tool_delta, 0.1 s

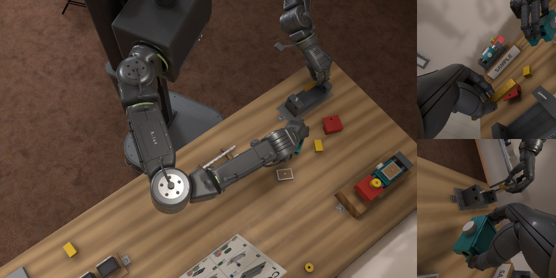R 262 1032 432, 34 94 -6, 38 -7 92, 64, tips 12 2 104, 20 78 105, 5 79 105, -9 35 47, -18 35 43. L 346 1007 625, 27 94 -20, -53 32 79, 7, tips 13 -28 105, 21 -48 105, 5 -48 105, -8 -36 47, -18 -35 43. Base. Camera 1955, 0 92 39, 100 0 0

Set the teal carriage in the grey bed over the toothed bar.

R500500499500500500485t501525498i499487500m500489499r500500500l500500500 L501502504496500500493t502486495i498507497m500506497r500500500l500500500 B500500500
